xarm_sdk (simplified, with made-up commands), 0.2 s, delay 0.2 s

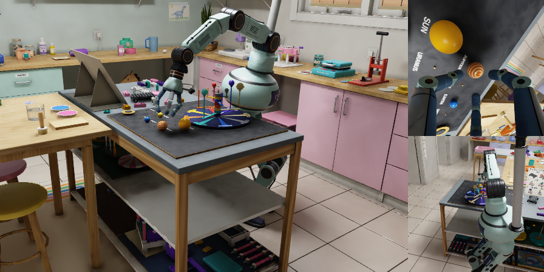R -223 -746 852, -9 -39 -92, -44 -81 39, 54, tips 0 -35 146, 30 17 146, -31 18 147. Base. Camera 638 -2156 1331, -41 85 -34, 90 44 2
arm.set_servo_cartesian([-223.0, -745.8, 852.2, 157.1, -5.5, -26.0])
arm.set_gripper_position(322)
arm.move_thumb(0.0, -34.9, 146.5)
arm.move_index(30.1, 17.3, 146.3)
arm.move_middle(-30.5, 17.6, 146.8)
base.move(0.0, 0.0, 0.0)

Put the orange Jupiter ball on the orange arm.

arm.set_servo_cartesian([-223.2, -747.9, 839.5, 156.9, -5.5, -26.0])
arm.set_gripper_position(324)
arm.move_thumb(0.0, -34.9, 146.4)
arm.move_index(30.6, 17.1, 146.3)
arm.move_middle(-30.6, 17.2, 146.7)
